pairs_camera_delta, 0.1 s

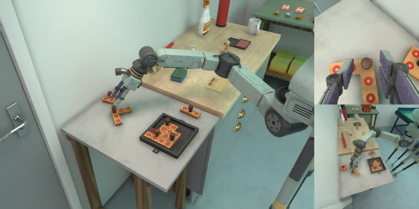R -181 -24 1219, -58 71 40, -24 -62 75, 39. Base. Camera 830, 0 -77 -64

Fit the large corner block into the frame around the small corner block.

position x=-2 y=+4 z=+2 | base forward=+0 left=+0 turn_left=+0.0
